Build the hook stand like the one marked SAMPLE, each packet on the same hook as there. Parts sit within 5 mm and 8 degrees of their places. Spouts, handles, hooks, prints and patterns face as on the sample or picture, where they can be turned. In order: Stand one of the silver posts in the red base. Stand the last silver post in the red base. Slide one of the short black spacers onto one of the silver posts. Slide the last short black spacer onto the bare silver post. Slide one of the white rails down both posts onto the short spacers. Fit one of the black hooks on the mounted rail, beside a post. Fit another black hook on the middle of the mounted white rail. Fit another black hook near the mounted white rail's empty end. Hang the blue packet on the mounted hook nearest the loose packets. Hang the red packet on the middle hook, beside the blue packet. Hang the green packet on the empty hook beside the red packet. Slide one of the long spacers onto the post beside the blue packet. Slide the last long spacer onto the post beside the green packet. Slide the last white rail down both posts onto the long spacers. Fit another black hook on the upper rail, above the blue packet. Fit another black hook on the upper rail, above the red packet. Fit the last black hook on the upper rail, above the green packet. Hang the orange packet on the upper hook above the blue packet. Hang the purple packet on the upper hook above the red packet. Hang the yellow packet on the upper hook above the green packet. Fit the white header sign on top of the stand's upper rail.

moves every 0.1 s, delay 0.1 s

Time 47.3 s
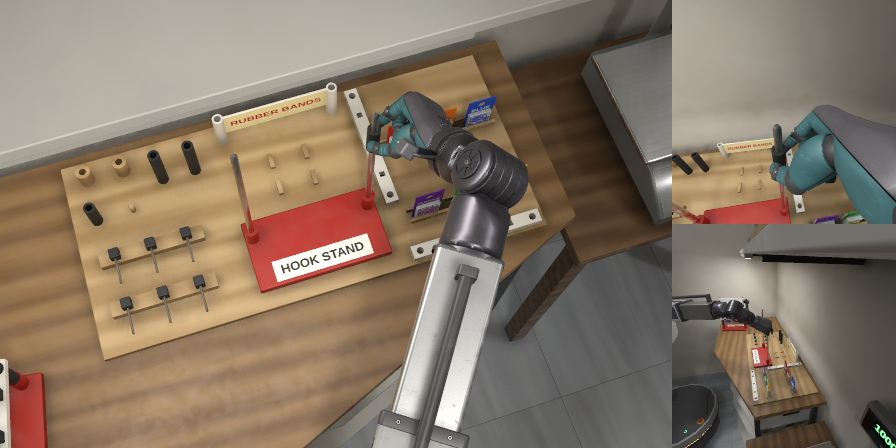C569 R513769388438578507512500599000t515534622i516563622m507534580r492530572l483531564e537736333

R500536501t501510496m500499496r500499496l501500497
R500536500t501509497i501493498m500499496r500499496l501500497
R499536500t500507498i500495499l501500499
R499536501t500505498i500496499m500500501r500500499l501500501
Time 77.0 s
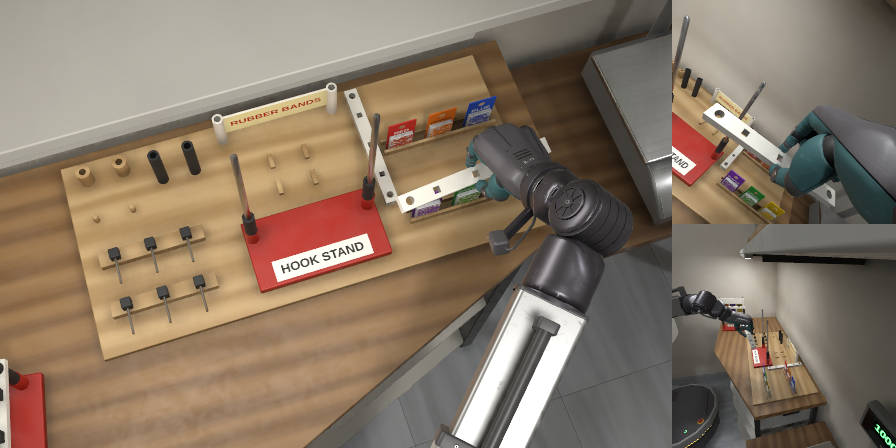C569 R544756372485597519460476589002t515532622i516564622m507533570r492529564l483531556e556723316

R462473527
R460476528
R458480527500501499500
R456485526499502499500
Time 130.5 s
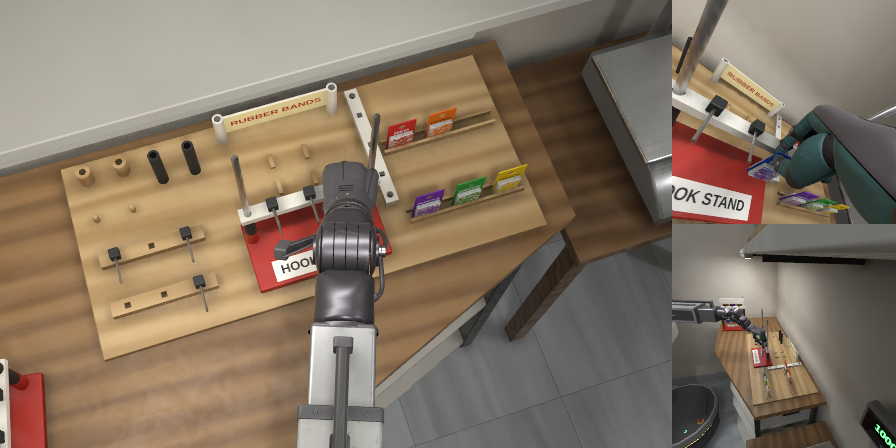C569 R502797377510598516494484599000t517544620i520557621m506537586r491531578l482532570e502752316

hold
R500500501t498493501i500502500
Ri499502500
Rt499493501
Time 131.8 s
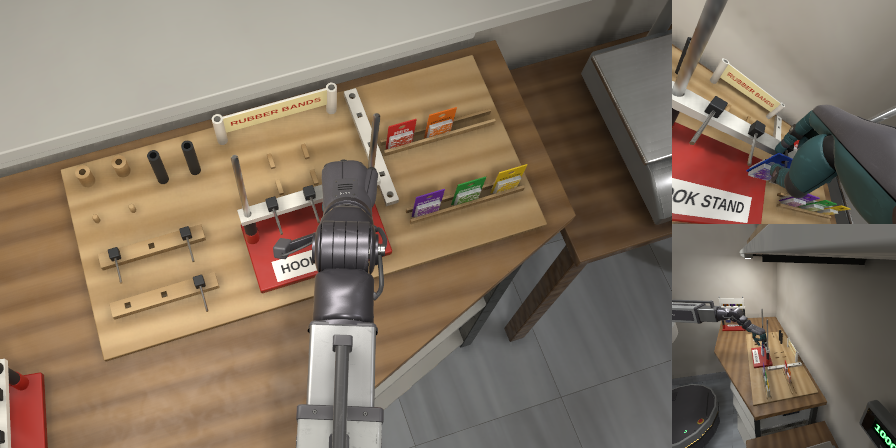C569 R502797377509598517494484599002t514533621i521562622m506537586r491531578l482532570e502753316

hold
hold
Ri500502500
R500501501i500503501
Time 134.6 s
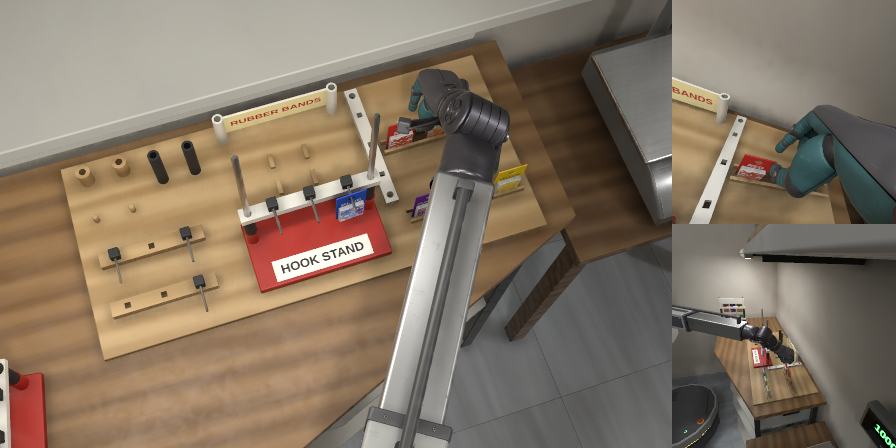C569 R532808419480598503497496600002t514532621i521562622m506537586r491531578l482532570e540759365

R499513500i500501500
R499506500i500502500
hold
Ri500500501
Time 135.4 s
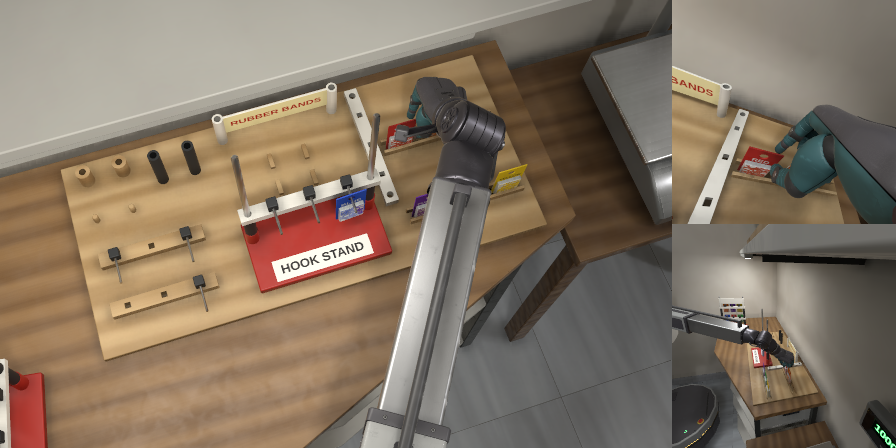C569 R531812419480598503497496600002t514532621i521562623m506537586r491531578l482532570e540764365

Rt500507500
Rt501509498i500494499
Rt501508498
hold
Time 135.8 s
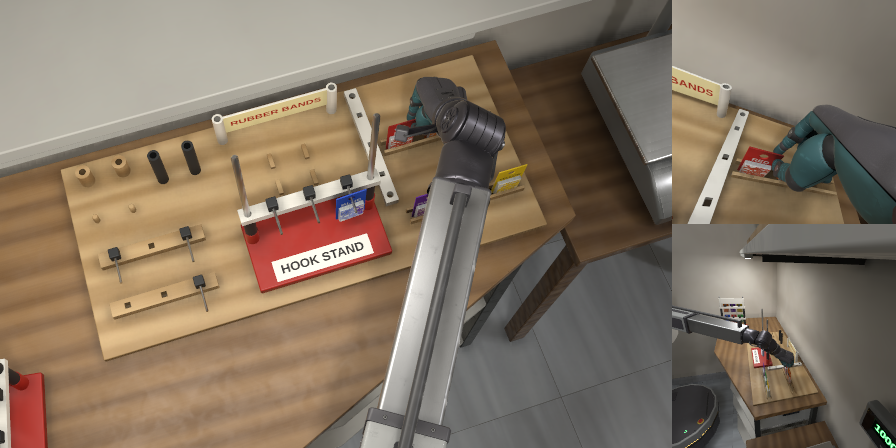C569 R531812419480598503497496600000t515540621i522556621m506537587r491531578l482532570e540764365

Rt501506498i499500500
Rt501510496i499502500
Rt502511495
Rt502511495
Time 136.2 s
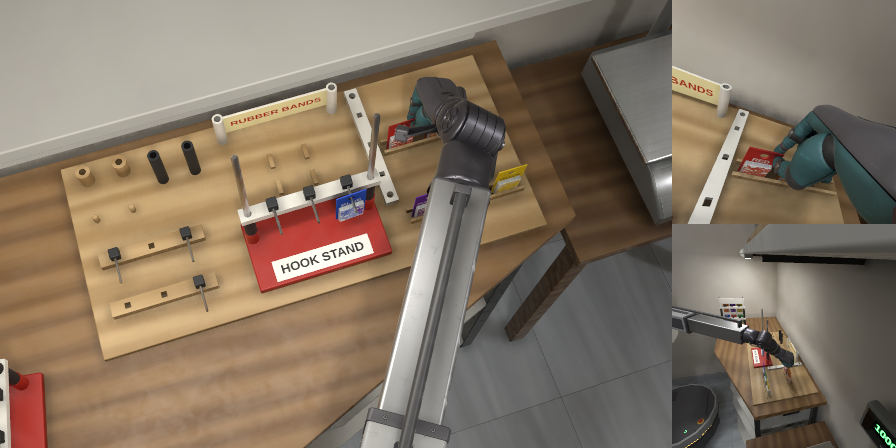C569 R531812419480598503497496600000t516543620i521557622m506537587r491531578l482532570e540764365

Rt501511496
Rt501509497
hold
R499498500
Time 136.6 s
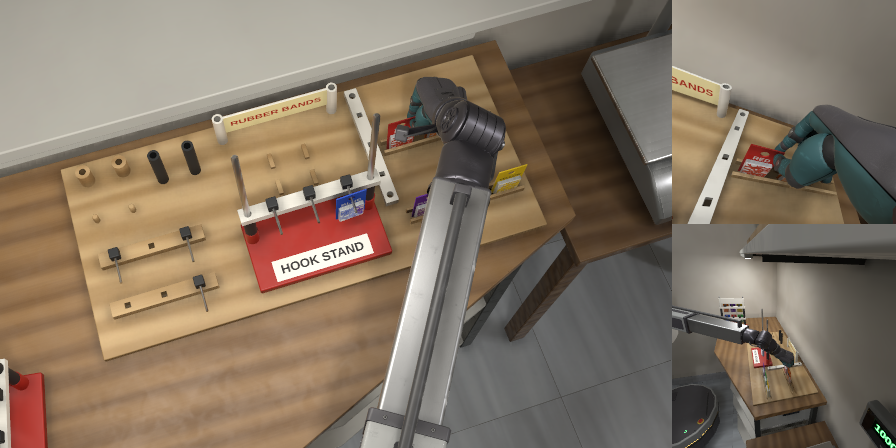C569 R531812419480598503497496600000t517546620i521559622m506538587r491531578l482532570e540764365

R499492500
R500484500
R500477498
R501474494
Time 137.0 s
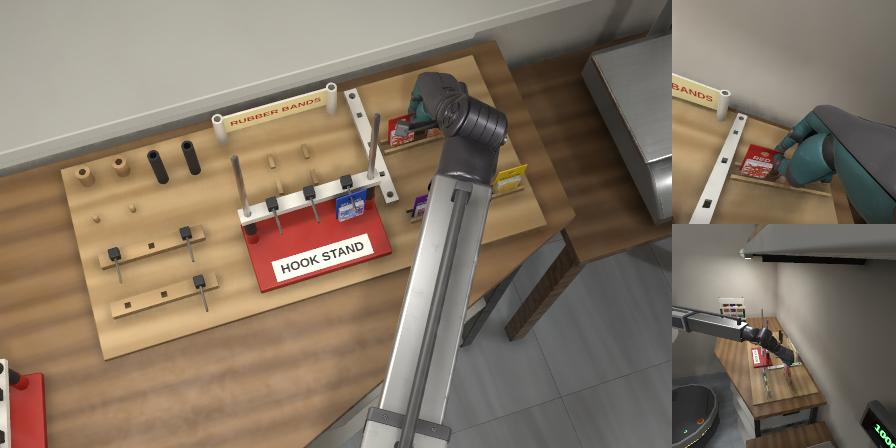C569 R532807419481598503497496600000t517546620i521559622m506538587r491531578l482532570e540761365

R503470483500500499500
R504468471500499499500
R503471461
R502477456
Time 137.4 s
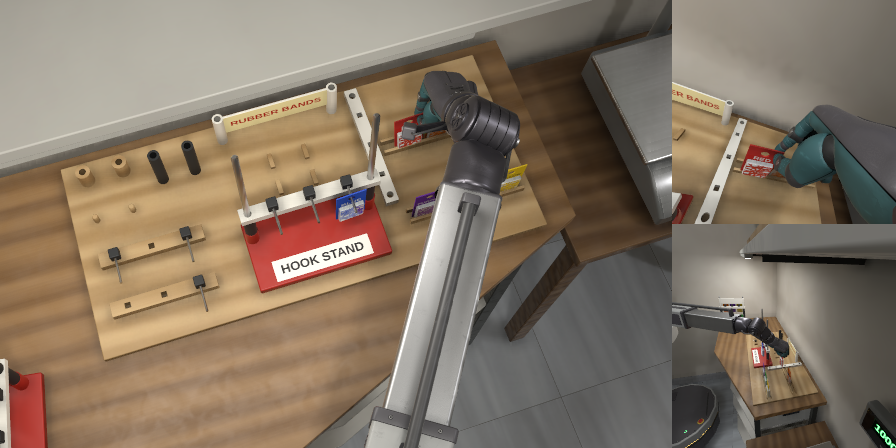C569 R533794409482598504496496600000t517546620i521559622m506538587r491531578l482532570e540749357

R499482454500500499500
R496488452
R492492451500500500500
R487496452
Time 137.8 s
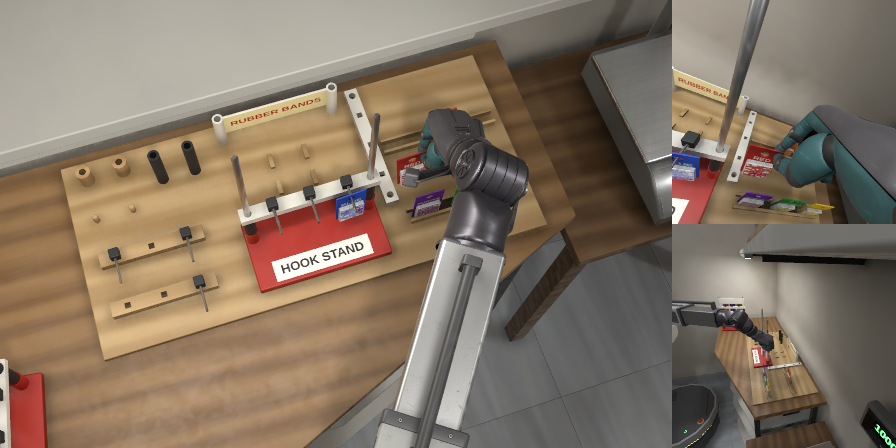C569 R532787388483598505496495600000t517546620i521559622m506538587r491531578l482532570e539743337

R482500454500500501500
R477503456500501501500
R470507461500501501500
R464510467501500501500
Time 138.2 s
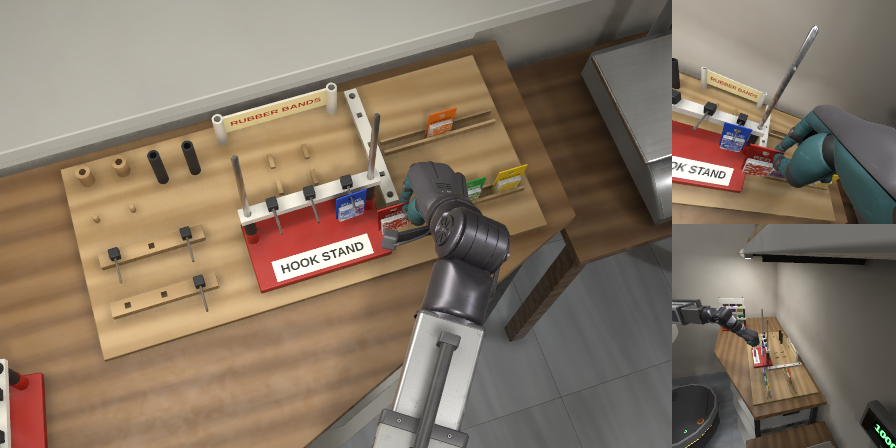C569 R524787368482598506498493600000t517546620i521559622m506538587r491531578l482532570e532743316

R460513479501500501500
R458514490500501502500
R463513503500501502500
R472511512501500501500
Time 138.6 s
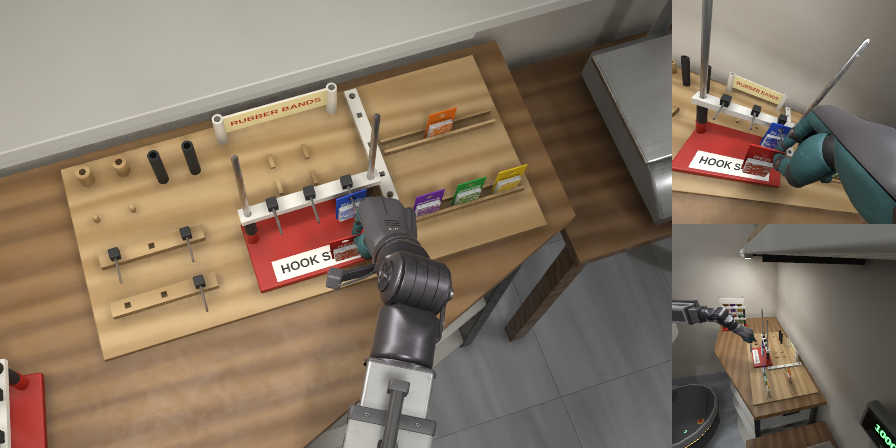C569 R507793360480598508499492600000t517546620i521559622m506538587r491531578l482532570e518748304

R483508516
R492504515
R497502509
hold
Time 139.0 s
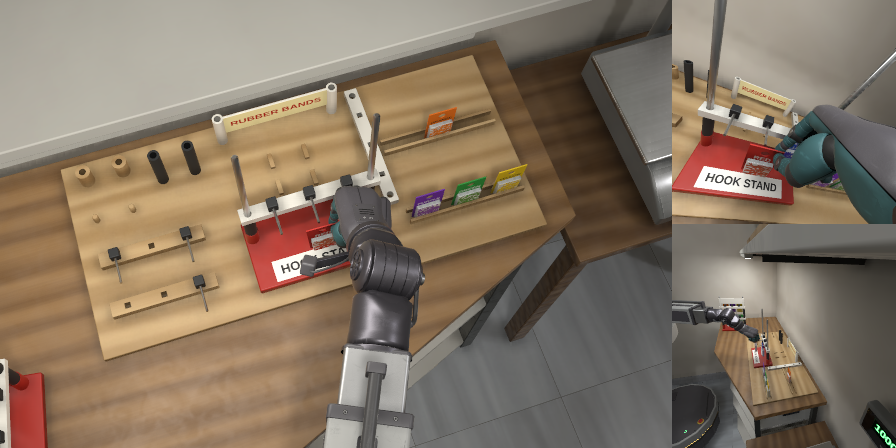C569 R500796366479597508499491600000t517546620i521559622m506538587r491531578l482532570e512751309

hold
R499500503499499502500
R498501506499498504500
R498502509499498504500
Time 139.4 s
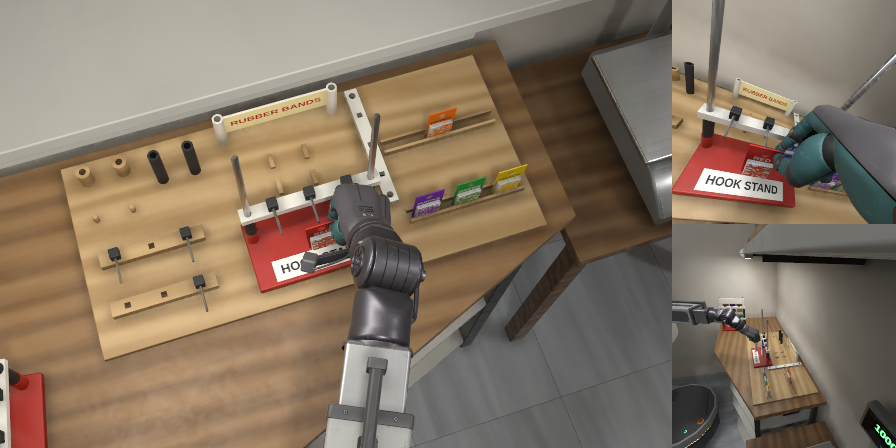C569 R500796367477597508498492600000t517546620i521559622m506538587r491531578l482532570e512751310

R497503511499498503500
R496503513
R496503514
R496503513
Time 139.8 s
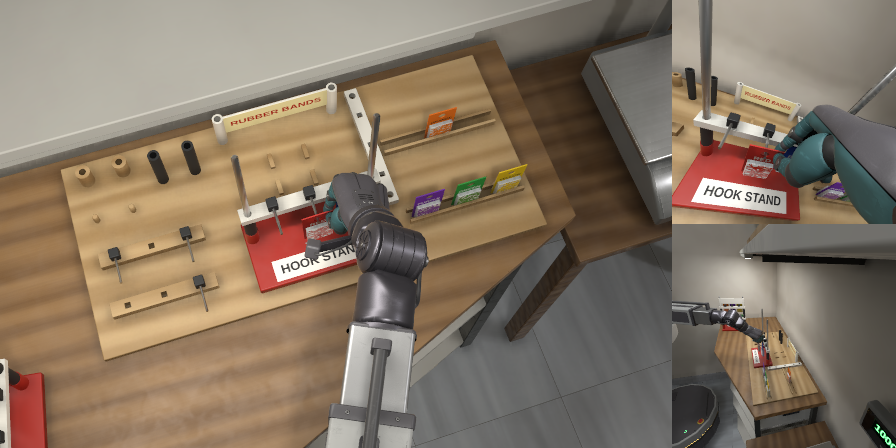C569 R498797372474596506496493600000t517546620i521559622m506538587r491531578l482532570e513752315

R496502511
R498501506
hold
R500500501
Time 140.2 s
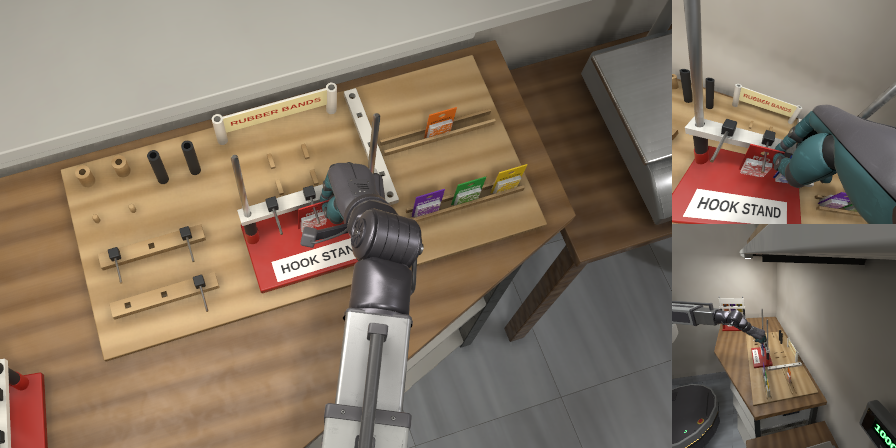C569 R497798375474596506496493600000t517546620i521559622m506538587r491531578l482532570e512753320

hold
Rt498491502i500502500
Rt498492501
R500500500499500500500t498491502
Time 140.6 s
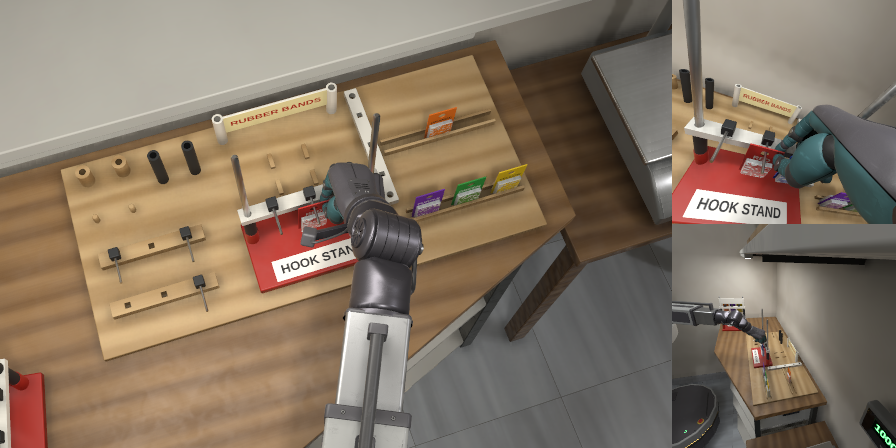C569 R497797375474596506496493600000t517543621i521560622m506537586r491531578l482532570e512753320

Rt498492501i500503501
Rt498493501i500501500
Rt499496500
R499501501i500501500
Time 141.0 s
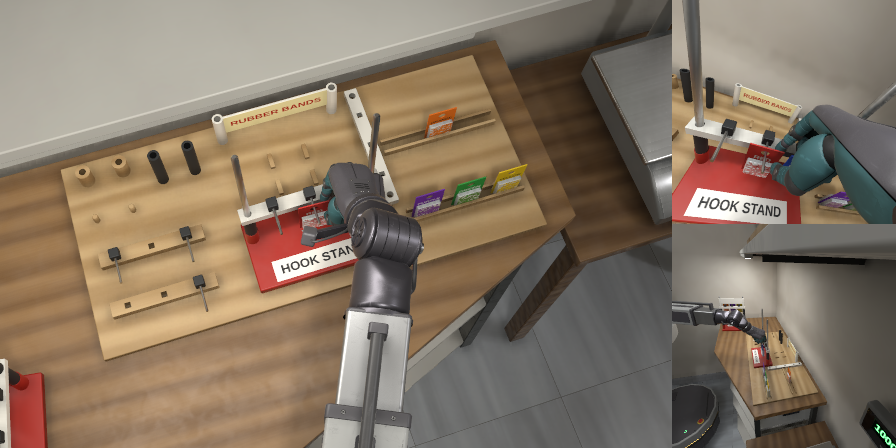C569 R497797375474596505496493600001t514533622i521562623m506537586r491531578l482532570e512753320

Ri500499500
hold
Ri500499500
Ri500502500
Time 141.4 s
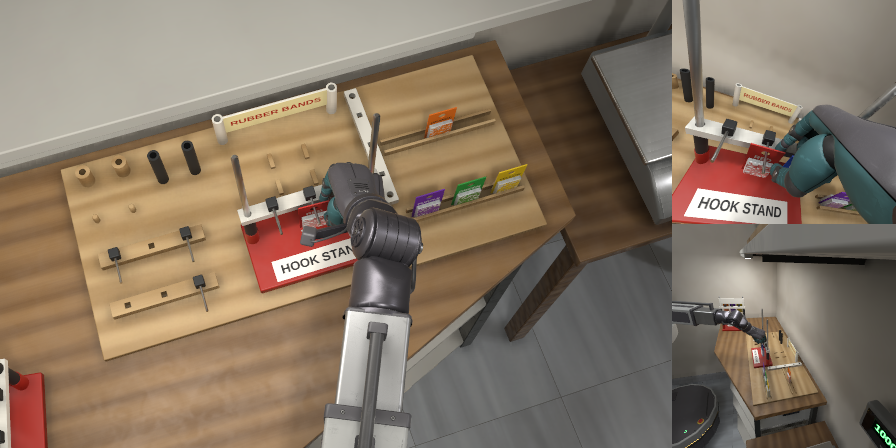C569 R497798375474596505496493600001t514533622i521561622m506537586r491531578l482532570e512753320

hold
hold
R500490501i500498500
R501480500
R508473497501500499500
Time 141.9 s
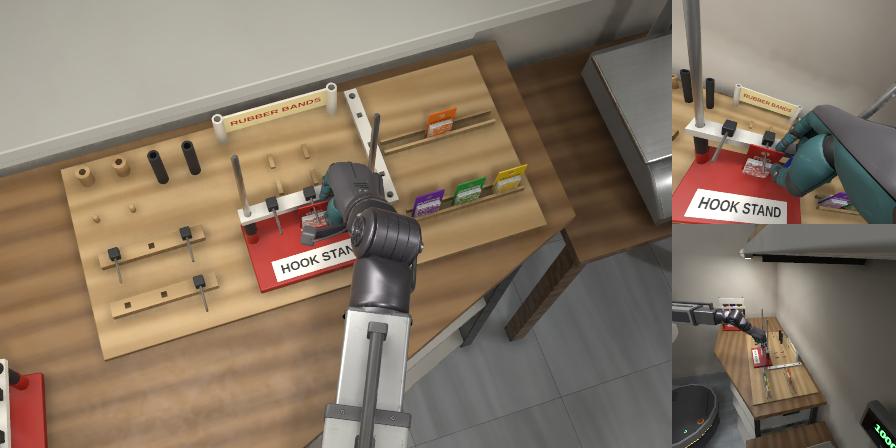C569 R497796375473596505496493600002t514533622i521563622m506537586r491531578l482532570e512751320

R517469495501499497500i500502500
R531473496501499496500
R543481499501500495500
R549491505501500495500i500499500
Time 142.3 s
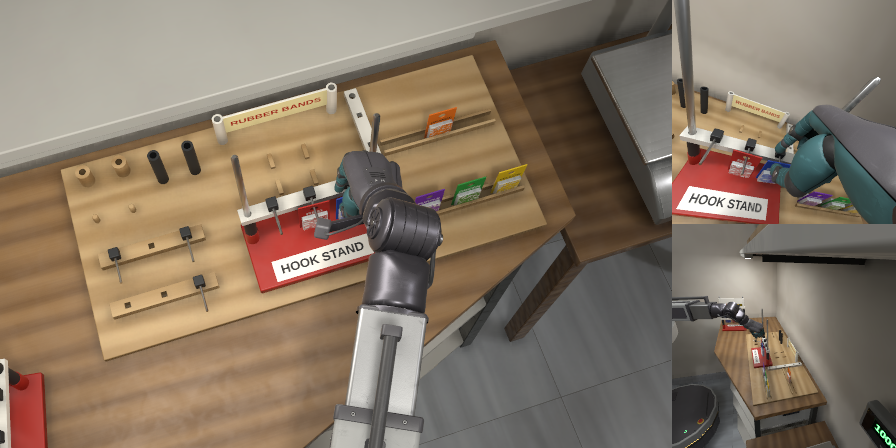C569 R505784373477597507495492600002t514533622i521563623m506537586r491531578l482532570e518741318

R550500511501501496500i500498500
R550507515501501496500
R548512518500501496500i500501500
R547516521
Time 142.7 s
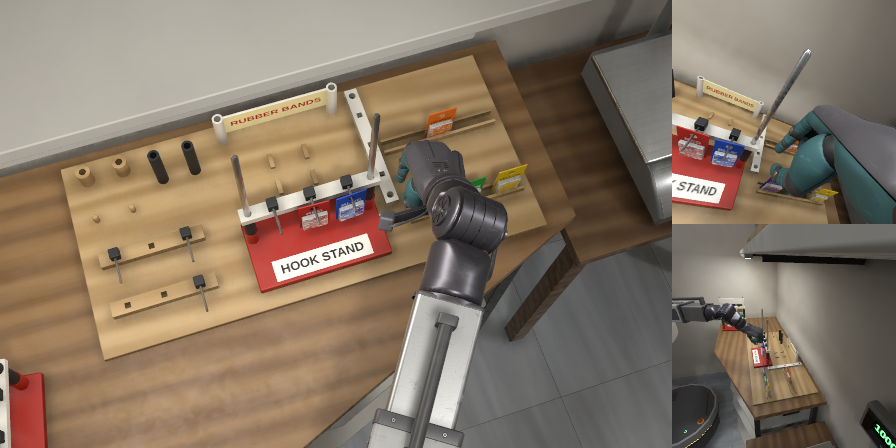C569 R527783377483598508495491599001t514533622i521562623m506537586r491531578l482532570e534740322

R545520522500502498500
R542524522499502498500
R539527521499502498500i500499500
R532530519500502498500
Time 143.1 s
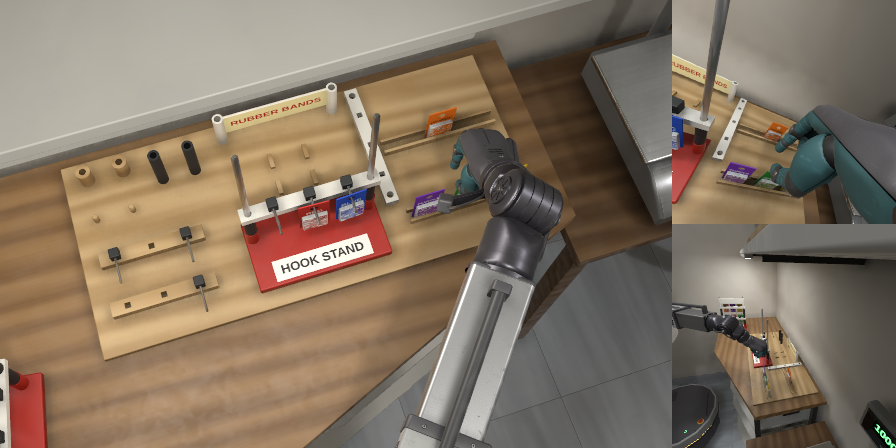C569 R547791386486599508497492600002t514533622i521563623m506537586r491531578l482532570e550746332

R524532515500501498500
R513530509i500501500
R504526503
R500522500500501499500
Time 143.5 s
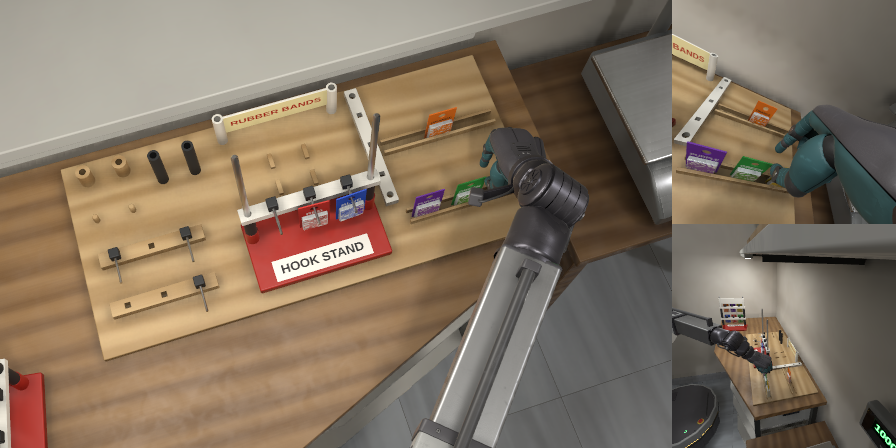C569 R559805393488599507498493600002t514533622i521563623m506537586r491531578l482532570e559757338

R499517500i500499500
R499509501i500498500
Ri500499500
R499500500i500501500
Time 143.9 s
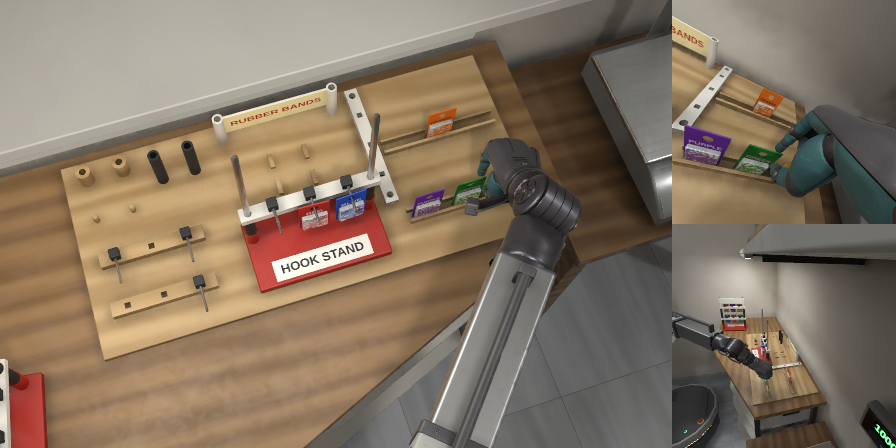C569 R559812393489599507499493600002t514533622i521563623m506537586r491531578l482532570e559764338

hold
Ri500502500
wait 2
R498499500500499499500
R497499500
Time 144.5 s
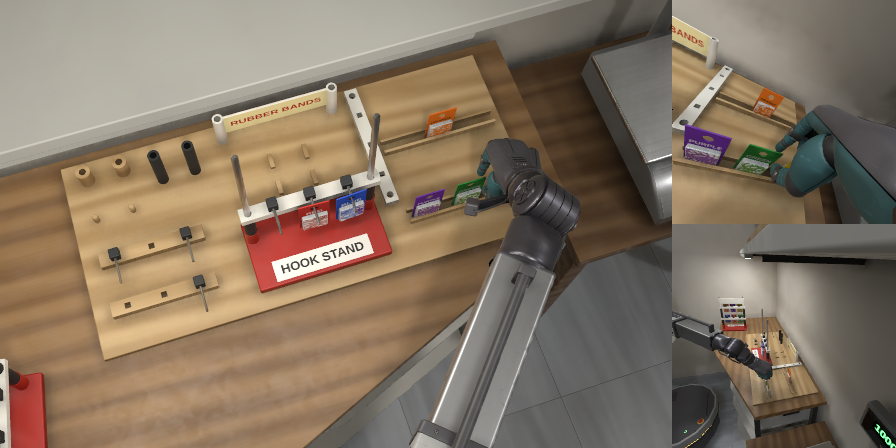C569 R559812393489599507499493600003t514533622i521564623m506537586r491531578l482532570e558764338

hold
R499500501
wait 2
Rt500507499i500494499
Ri501494499
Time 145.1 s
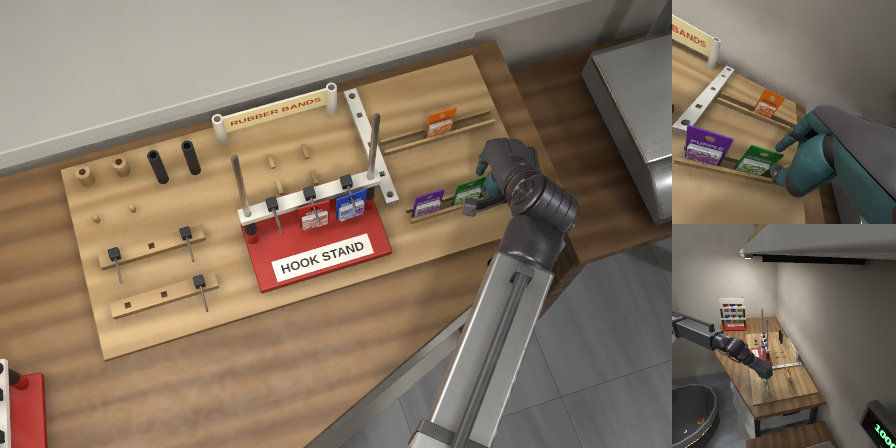C569 R558812393489599507498493600003t514533622i521564623m506537586r491531578l482532570e558763338

Ri501494499
Rt501507499i500495499
Rt502507499
Rt501506499
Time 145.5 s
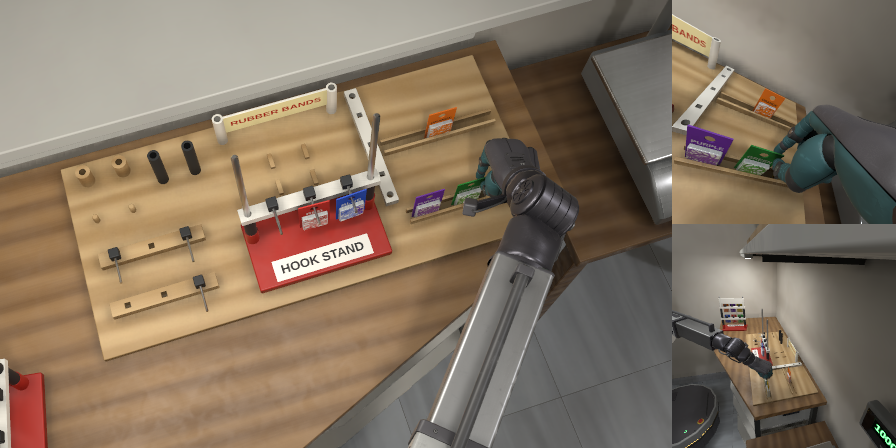C569 R558812393489599507498493600000t515541621i522557622m506537587r491531578l482532570e558763338

hold
Rt501508498
Rt501510497
Rt501511496
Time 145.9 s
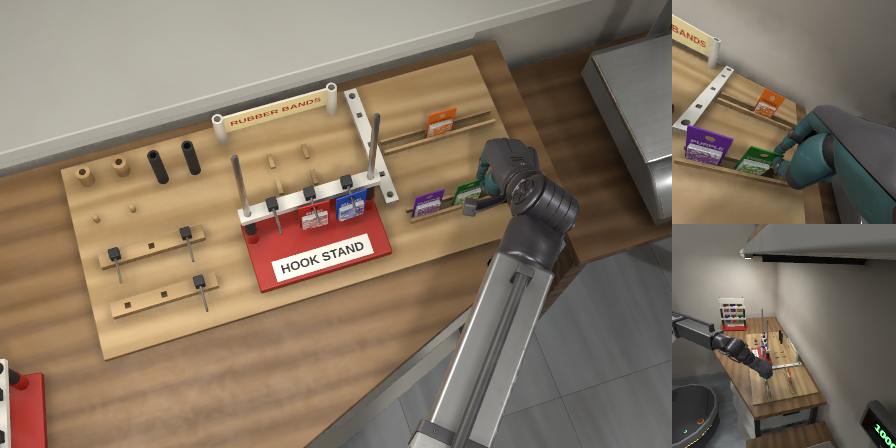C569 R558812393489599507498493600000t516543621i521556621m506537587r491531578l482532570e558763338

Rt502512495i500499500
Rt502512494
R499499500
R499492500
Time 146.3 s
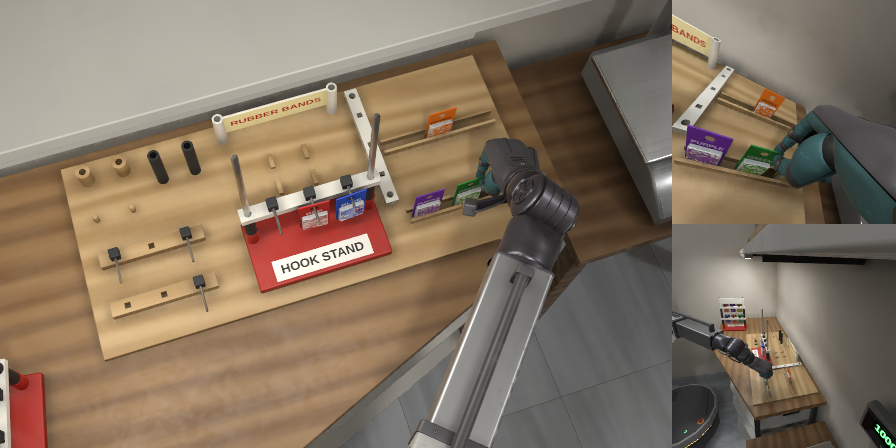C569 R558812393489599507498493600000t517545620i521558622m506538587r491531578l482532570e558763338

R499483500
R500476497
R499472492499500500500
R492470480499501500500
